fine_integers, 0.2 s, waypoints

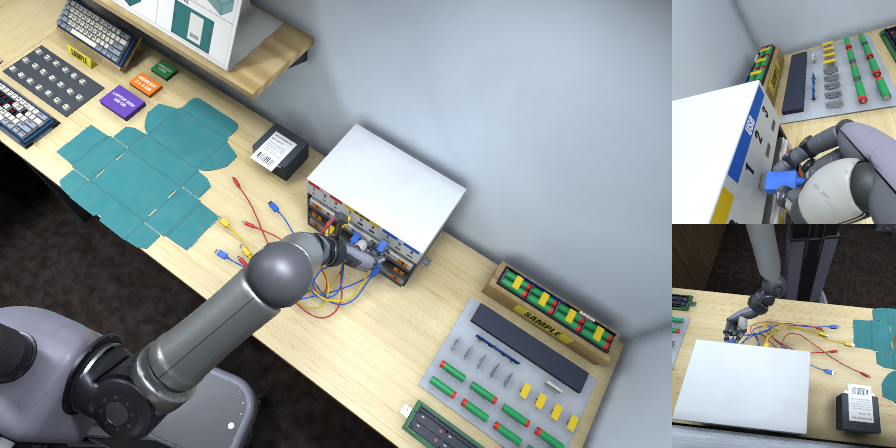R 537 -407 192, 87 -26 -43, -40 -87 -29, 0, tips 4 42 99, 14 61 106, 6 38 52, -8 36 47. Base. Camera 81 -424 1130, 44 12 -89, 36 -93 5
53683,-40710,19201,-25123,8031,-16618,0,352,4229,9853,1361,6104,10552,559,3800,5228,-832,3623,4746,0,0,0

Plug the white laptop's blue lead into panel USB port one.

55096,-40389,19205,-24906,8096,-16571,0,1850,7150,7574,2352,943,7204,557,3800,5232,-831,3594,4673,-1,7,-1
